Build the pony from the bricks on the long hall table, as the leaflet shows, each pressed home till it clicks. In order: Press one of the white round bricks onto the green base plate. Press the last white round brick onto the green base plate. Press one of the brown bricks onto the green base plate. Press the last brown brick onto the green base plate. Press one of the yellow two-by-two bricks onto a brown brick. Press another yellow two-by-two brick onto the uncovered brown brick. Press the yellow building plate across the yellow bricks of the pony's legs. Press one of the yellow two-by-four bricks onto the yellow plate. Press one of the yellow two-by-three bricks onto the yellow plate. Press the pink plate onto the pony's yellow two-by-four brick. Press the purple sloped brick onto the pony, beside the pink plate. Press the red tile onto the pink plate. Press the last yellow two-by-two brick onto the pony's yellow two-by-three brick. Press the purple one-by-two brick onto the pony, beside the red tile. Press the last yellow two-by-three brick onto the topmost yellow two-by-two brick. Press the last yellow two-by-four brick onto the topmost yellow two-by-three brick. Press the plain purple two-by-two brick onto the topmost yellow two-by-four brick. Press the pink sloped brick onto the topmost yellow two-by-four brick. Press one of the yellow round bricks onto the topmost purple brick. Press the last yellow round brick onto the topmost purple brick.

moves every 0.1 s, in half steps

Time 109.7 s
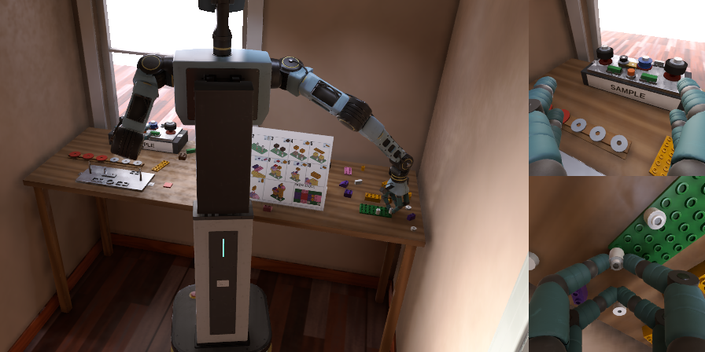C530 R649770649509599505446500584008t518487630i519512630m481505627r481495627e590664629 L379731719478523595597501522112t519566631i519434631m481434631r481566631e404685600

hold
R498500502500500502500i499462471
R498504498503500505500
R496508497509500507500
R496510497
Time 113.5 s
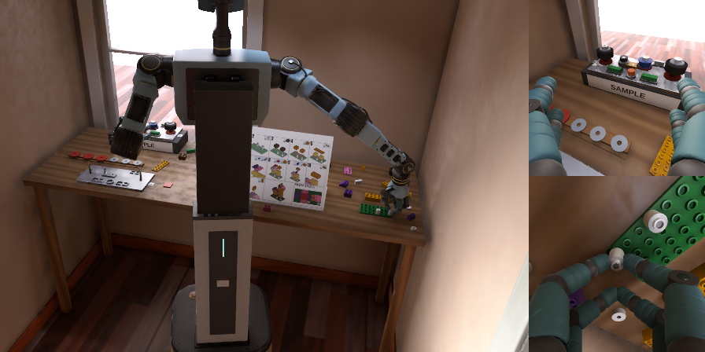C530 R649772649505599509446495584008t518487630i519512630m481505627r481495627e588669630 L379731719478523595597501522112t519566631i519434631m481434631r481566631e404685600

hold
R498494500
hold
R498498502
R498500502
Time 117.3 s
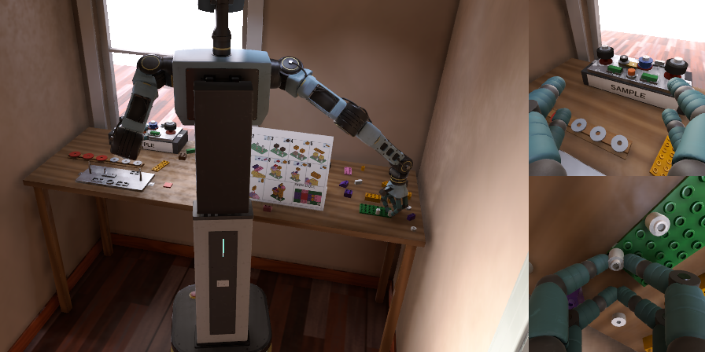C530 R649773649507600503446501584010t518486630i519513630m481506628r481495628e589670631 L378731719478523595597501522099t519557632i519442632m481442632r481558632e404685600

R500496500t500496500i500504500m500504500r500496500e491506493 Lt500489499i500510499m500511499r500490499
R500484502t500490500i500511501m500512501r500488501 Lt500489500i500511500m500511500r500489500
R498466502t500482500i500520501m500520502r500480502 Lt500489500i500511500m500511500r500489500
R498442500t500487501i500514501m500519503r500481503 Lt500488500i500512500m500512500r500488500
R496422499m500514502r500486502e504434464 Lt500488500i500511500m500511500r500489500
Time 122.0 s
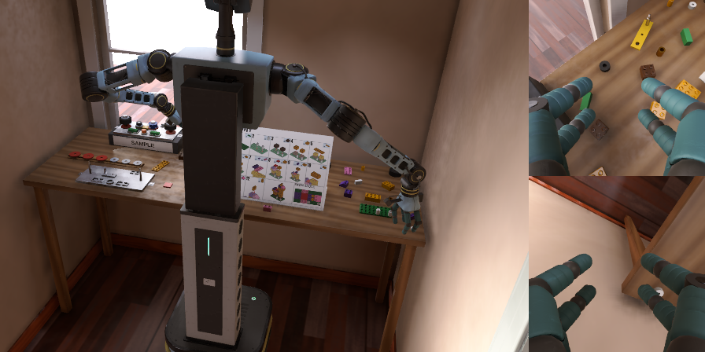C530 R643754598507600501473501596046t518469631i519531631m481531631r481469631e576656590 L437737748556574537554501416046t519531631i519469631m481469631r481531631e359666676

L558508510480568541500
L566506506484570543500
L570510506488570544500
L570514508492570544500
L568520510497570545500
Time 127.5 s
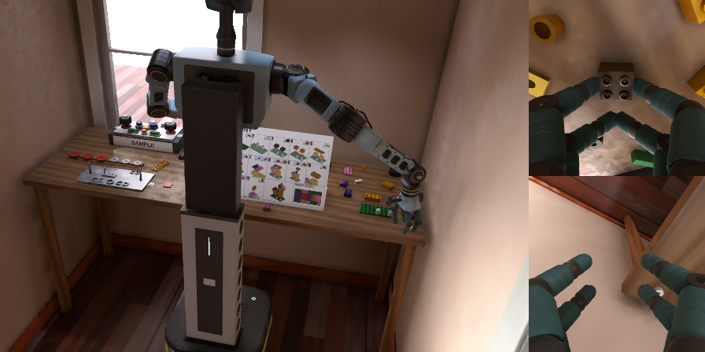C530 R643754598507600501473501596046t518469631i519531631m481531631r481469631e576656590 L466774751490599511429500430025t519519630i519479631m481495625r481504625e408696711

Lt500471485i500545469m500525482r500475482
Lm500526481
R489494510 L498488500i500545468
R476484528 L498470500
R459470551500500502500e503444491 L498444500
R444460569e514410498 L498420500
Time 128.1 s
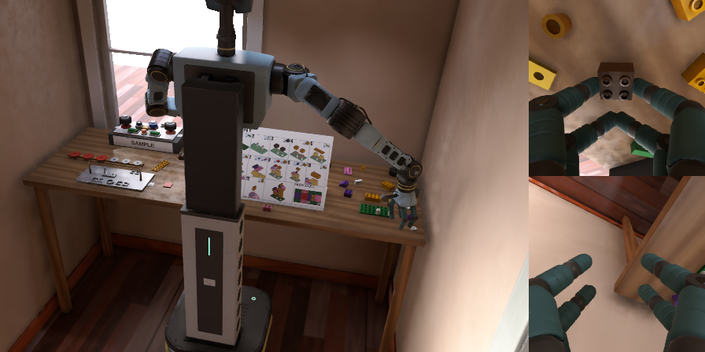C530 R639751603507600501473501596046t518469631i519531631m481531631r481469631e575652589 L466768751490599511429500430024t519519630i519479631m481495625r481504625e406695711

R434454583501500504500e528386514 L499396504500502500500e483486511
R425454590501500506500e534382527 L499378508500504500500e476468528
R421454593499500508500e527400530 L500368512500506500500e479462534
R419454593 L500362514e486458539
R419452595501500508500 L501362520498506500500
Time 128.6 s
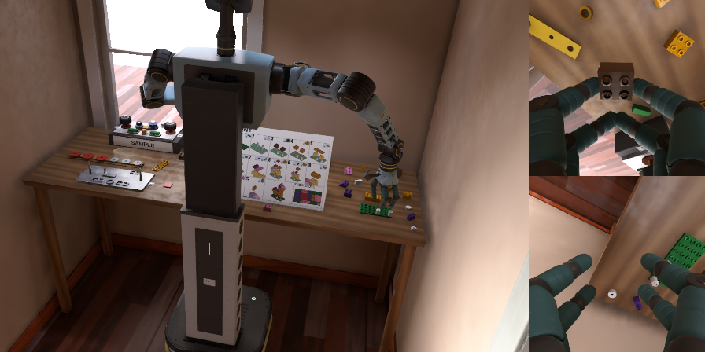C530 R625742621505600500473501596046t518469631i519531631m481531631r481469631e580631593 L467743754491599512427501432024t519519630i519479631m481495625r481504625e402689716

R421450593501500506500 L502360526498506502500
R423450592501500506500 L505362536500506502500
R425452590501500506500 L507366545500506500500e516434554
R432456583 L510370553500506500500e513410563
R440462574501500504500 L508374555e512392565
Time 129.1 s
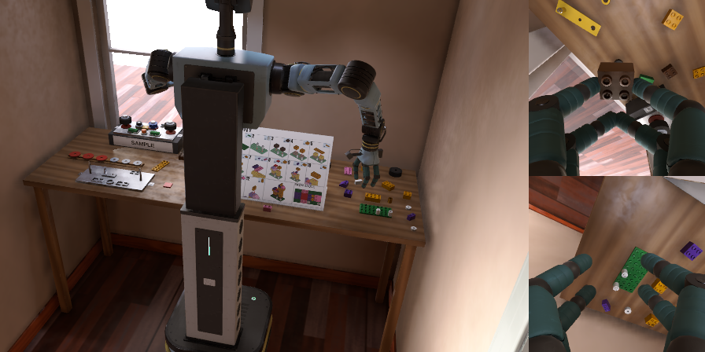C530 R610732640501600500474500596046t518469631i519531631m481531631r481469631e580622595 L468716762491599512424501435024t519519630i519479631m481495625r481504625e403678726

R455470553 L507382549500504500500e511388557
L506394540e508398543
L502420526500502500500e504422528
L500452512e504452516
hold
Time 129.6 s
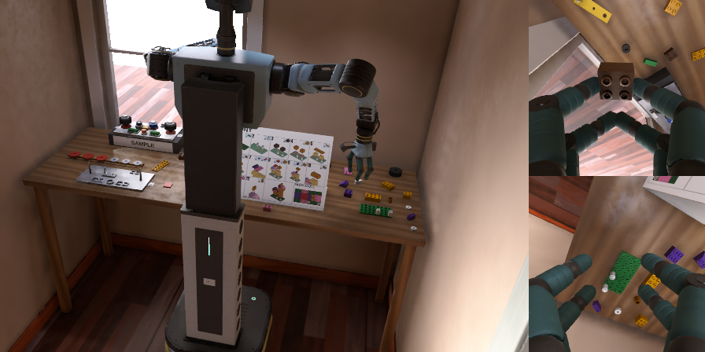C530 R606730645500600500474500596046t518469631i519531631m481531631r481469631e581621596 L470699769490599512423500436024t519519630i519479631m481495625r481504625e405659734

L498492500
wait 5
R497500496 L497500496
hold
hold
R497498496
hold
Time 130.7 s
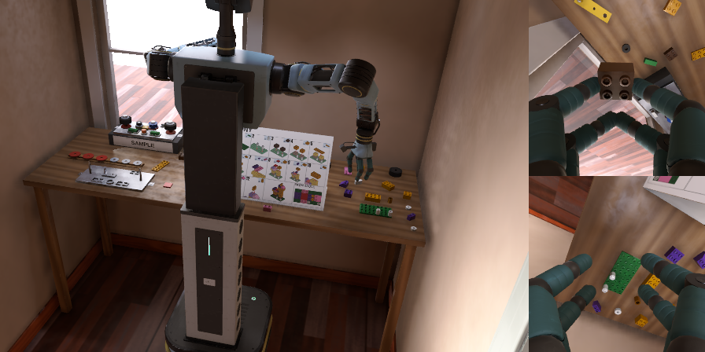C530 R606730645500600500474500596046t518469631i519531631m481531631r481469631e581621596 L470698769490599512423500436024t519519630i519479631m481495625r481504625e405658735

hold
Lt500472486i500545467
B499496495
B498490485
B496483474
B493477464
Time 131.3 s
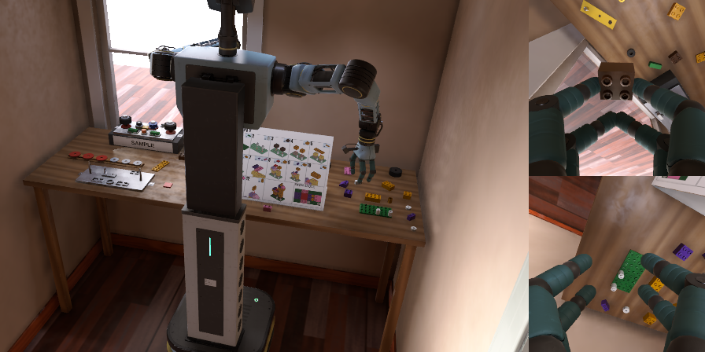C530 R608729640500600500477500597046t518469631i519531631m481531631r481469631e582621590 L475699768491599512421500439024t519520630i519479631m481495625r481504625e412658736

B491470455
B490465446
B488460439
B487456433
B486453428
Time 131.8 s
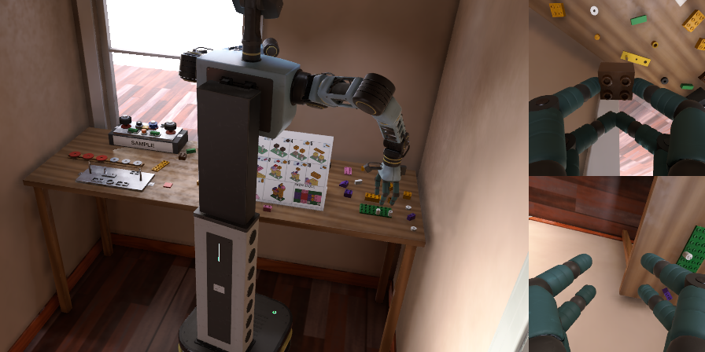C530 R624729599500600500499500600046t518469631i519531631m481531631r481469631e587621558 L523699754494599514409500458024t519520630i519479631m481495625r481504625e452658736

B484451424
B483449421
B484449420
B484449421
B484451424
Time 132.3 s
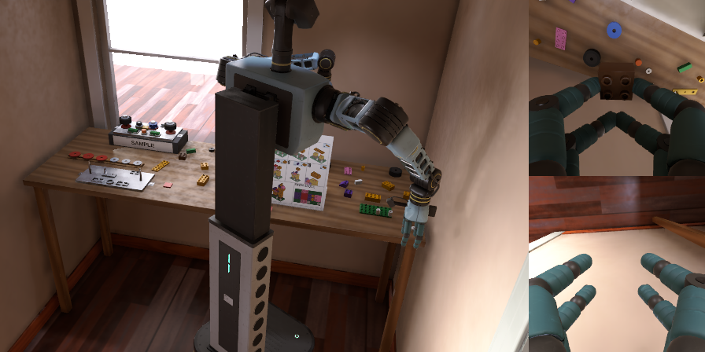C530 R629730541500600500528500596046t518469631i519531631m481531631r481469631e581621513 L578698719498599515401500487024t519520630i519479631m481495625r481504625e505658724

B485453428
B487456432
B488460438
B489465446
B491470455
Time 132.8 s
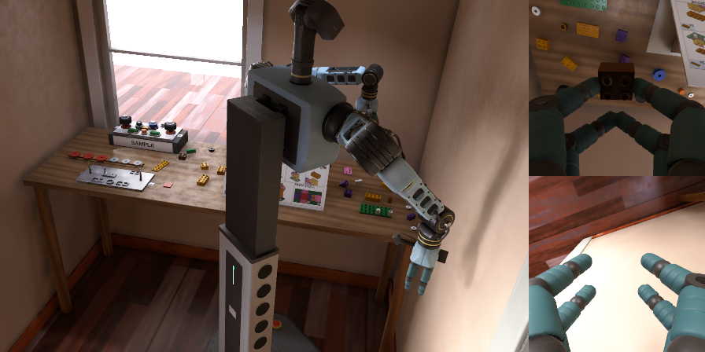C530 R620730494500600500551500586046t518469631i519531631m481531631r481469631e567621479 L615698678502599515401500511024t519520630i519479631m481495625r481504625e544658701

B494476464
B496483473
B497490484
B499496494
hold
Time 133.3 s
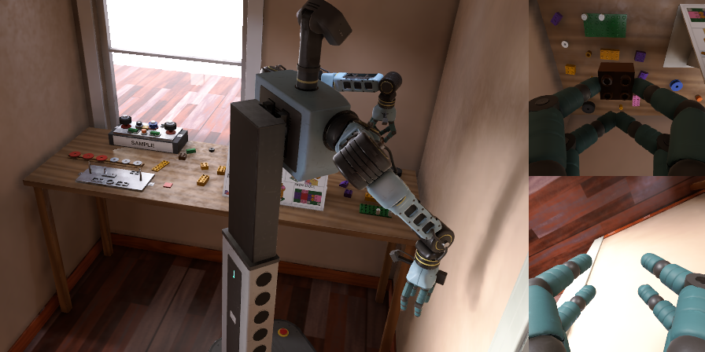C530 R614730478500600500558500581046t518469631i519531631m481531631r481469631e560621467 L625698662503599515402500520024t519520630i519479631m481495625r481504625e557658691

hold
hold
hold
hold
hold
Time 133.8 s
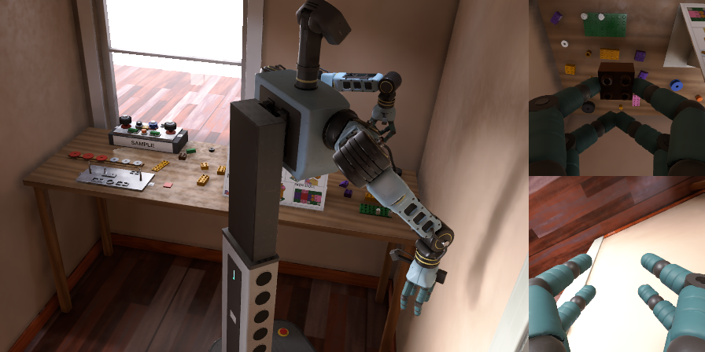C530 R614730479500600500558500581046t518469631i519531631m481531631r481469631e560621468 L625698663503599515402500520024t519520630i519479631m481495625r481504625e557658691

hold
hold
L497516501
L498534499
L498560499
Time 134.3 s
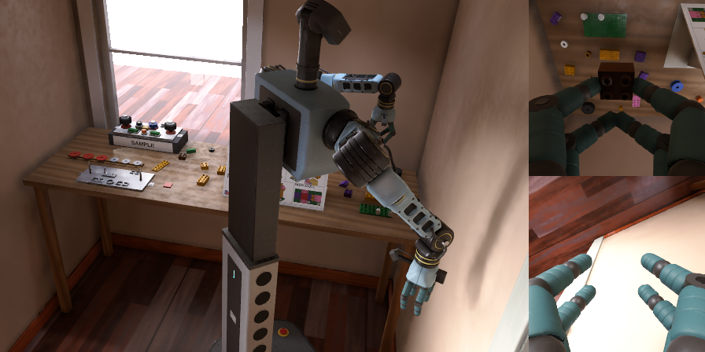C530 R614730479500600500558500581046t518469631i519531631m481531631r481469631e560621468 L625701662503599515402500520024t519520630i519479631m481495625r481504625e557659691

L500580500t500472487i500545466
L500600500
L500614500
L500622500
L498626499500502500500
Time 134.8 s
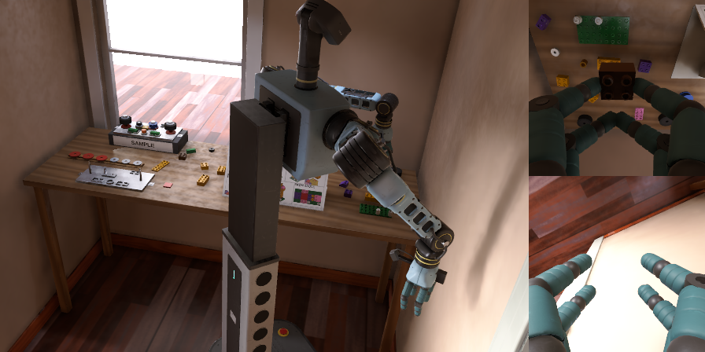C530 R614730478500600500558500581046t518469631i519531631m481531631r481469631e560621468 L626721662503599515402500520024t519520630i519480631m481495625r481504625e556667689

L498628499
L498628499e498542476
L498628499499502497500e501540475
L498628499
L497626501
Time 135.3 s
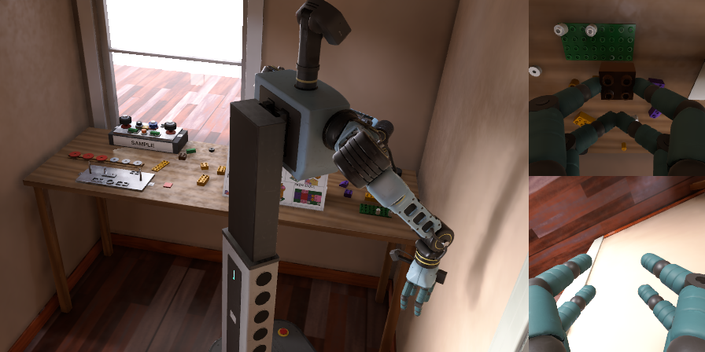C530 R614730478500600500558500581046t518469631i519531631m481531631r481469631e560621468 L626745662502599515402499521024t519520630i519480631m481495625r481504625e556676684

L497622501
L497608501
L497588501
L497556501
L497528501
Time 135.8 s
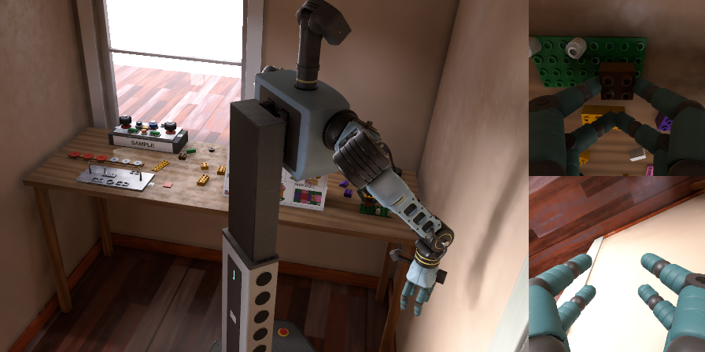C530 R614730478500600500558500581046t518469631i519531631m481531631r481469631e560621468 L626768662503599515402500521024t519520630i519480631m481495625r481504625e557684676

hold
hold
hold
hold
hold
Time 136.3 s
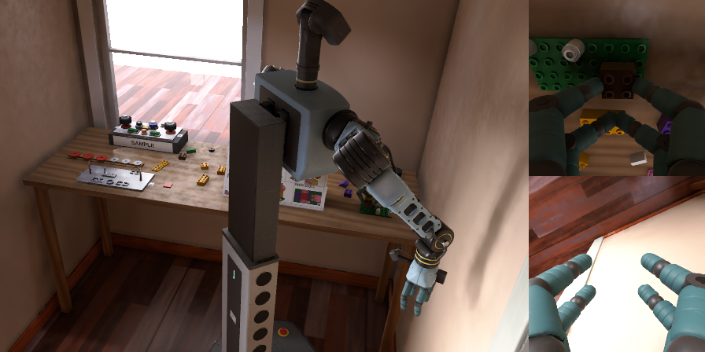C530 R614730478500600500558500581046t518469631i519531631m481531631r481469631e560621468 L626769662503599515402500521024t519521631i519481630m481495625r481504625e557684675

hold
hold
hold
hold
Li500540469
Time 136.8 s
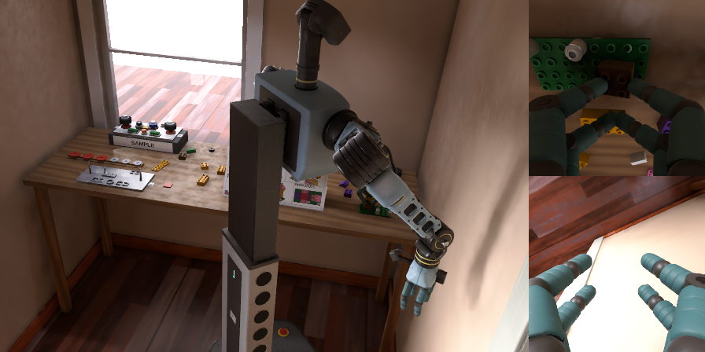C530 R614730478500600500558500581046t518469631i519531631m481531631r481469631e560621468 L626769662503599515402500521018t518517629i519484629m481495625r481504625e557684676

hold
L496498500500502493500
L493496500499502486500
L489494498497502477500
L488494500495502474500
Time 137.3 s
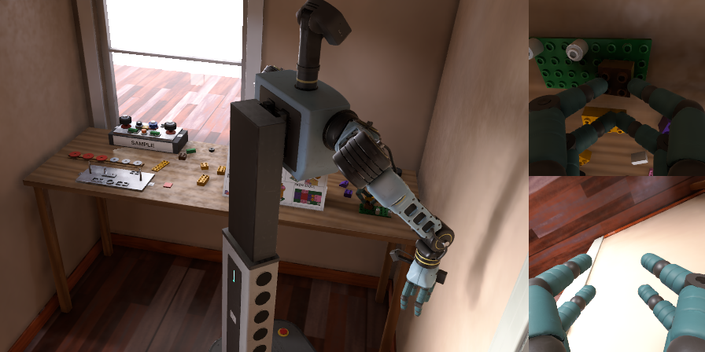C530 R615730478500600500558500581046t518469631i519531631m481531631r481469631e560621468 L625769662512598514403509522018t519517629i519483629m481495625r481504625e554684678

L489494498495500474500
L490496497494500478500
L494498499497500485500
L496498500
hold
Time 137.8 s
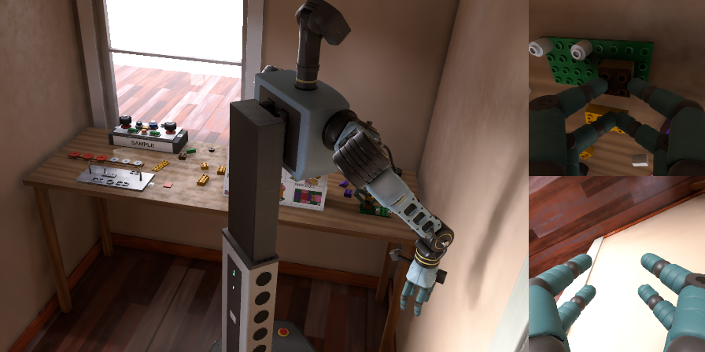C530 R614730478500600500558500581046t518469631i519531631m481531631r481469631e560622468 L625768661524597511405521522018t518517629i519483629m481495625r481504625e547685683

hold
hold
L497500501
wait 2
L496502500498502496500
L495504501497504494500
L495506501497504494500
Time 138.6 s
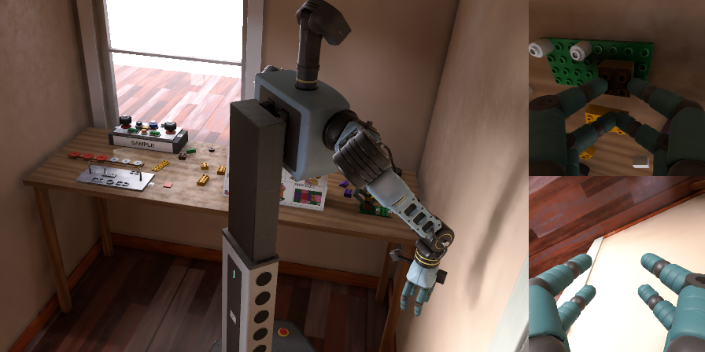C530 R614730478500600500558500581046t518469631i519531631m481531631r481469631e560622468 L624769661525596510405522522018t518517629i519483629m481495625r481504625e546685683

L496506502
L497506501
L498508503
L499510502
L497514501
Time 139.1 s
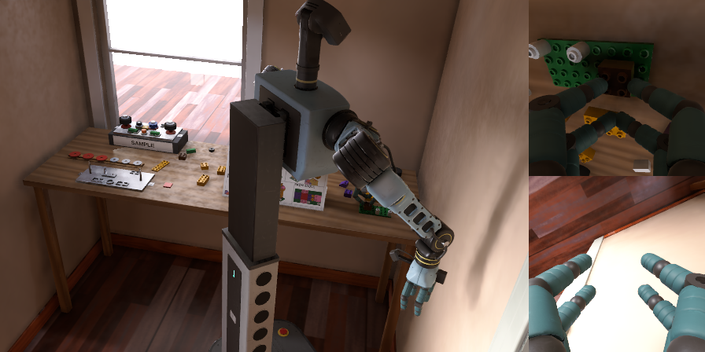C530 R614730478500600500558500581046t518469631i519531631m481531631r481469631e560621468 L624770662527596509406524523018t518517629i519483629m481495625r481504625e545685683

L498516499e508500495
L498520499
Lt500478489
Lt500476486i500537474
hold
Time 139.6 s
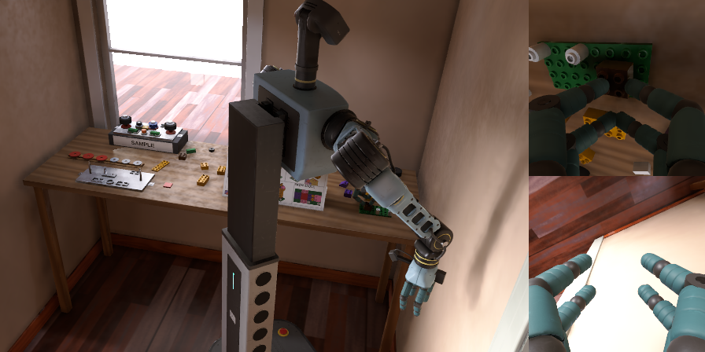C530 R614730478500600500558500581046t518469631i519531631m481531631r481469631e560621468 L624771661528596509406525523014t518515628i519485628m481495625r481504625e546685683

hold
L500520500
L500522500
L500524500
L500526500
hold
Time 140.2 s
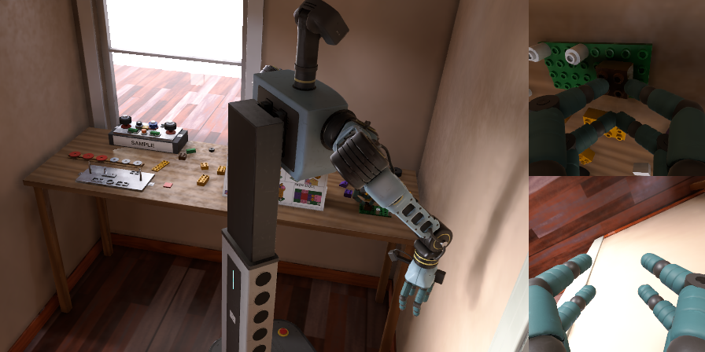C530 R614729478500600500558500581046t518469631i519531631m481531631r481469631e560621468 L624771661529595508406526523013t518514627i519485628m481495625r481504625e545685683

hold
hold
L502526501
L502530501
hold
L502532501
hold
L502532501
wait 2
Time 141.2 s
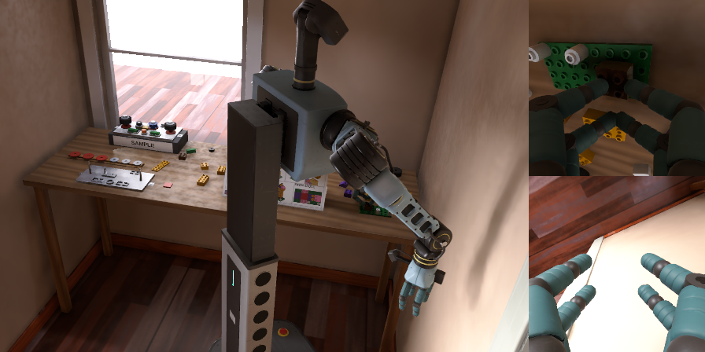C530 R613729478500600500558500581046t518469631i519531631m481531631r481469631e560622467 L624771662529595507406527523014t518514627i519484627m481495625r481504625e545685683

hold
L502534501
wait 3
L502528501t500488496i500521491m500514492r500486492
L502522501t500501500i500500501m500499500r500499500
L502518501t500502500i500498500m500498500r500502500
L502510501t500504500i500496501m500496500r500504500
L500504500t500511502i500488503m500486502r500516502
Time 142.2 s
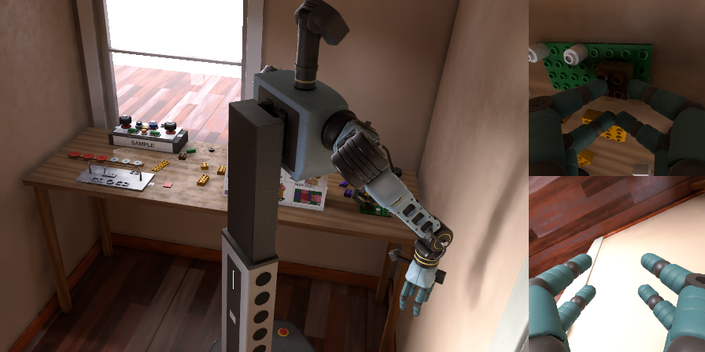C530 R614730478500600500558500581046t518469631i519531631m481531631r481469631e560622468 L624771662528596508406526523018t518517627i519483626m481491626r481507625e545685683

L500496500t500515503i500483505m500483504r500519504
L500478500t500513504i500479506m500483504r500518505
L500456500504500505500t500505502i500480504m500489503r500512503
L503438499511494520500i500488502m500493502r500507502
L504430498515490537500i500502500m500496501r500504501
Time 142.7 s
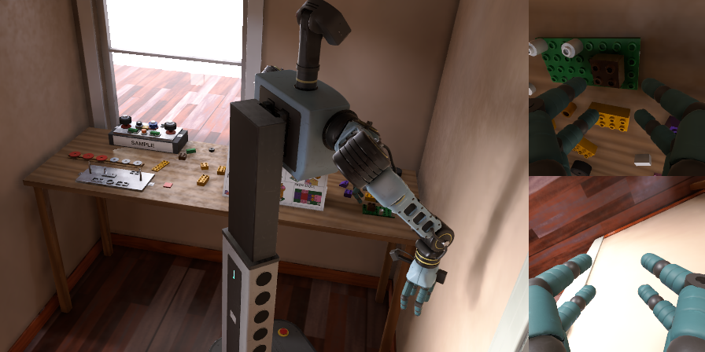C530 R614729478500600500558500581046t518469631i519531631m481531631r481469631e560621468 L625766662524596511405521523053t518531631i519461631m481472630r481528630e547683684

L505452496516490540500i500508500r500503501
L503480495511492532500m500498500
L499498497508494518500
hold
hold
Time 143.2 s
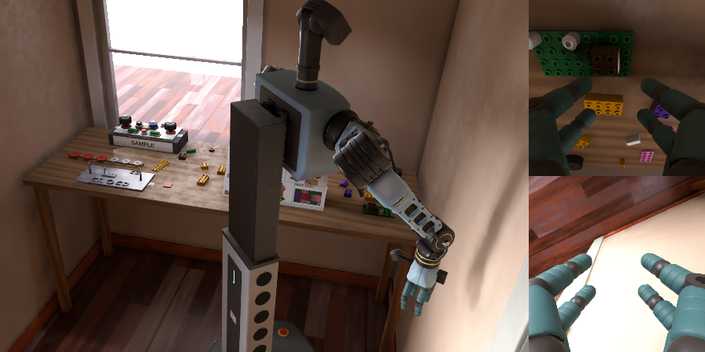C530 R615730478500600500558500581046t518469631i519531631m481531631r481469631e560621468 L625761661504598519402501518046t518531631i519469631m481470631r481530631e556681679

hold
hold
hold
hold
L512508495t500496501i500505500m500505501r500495500
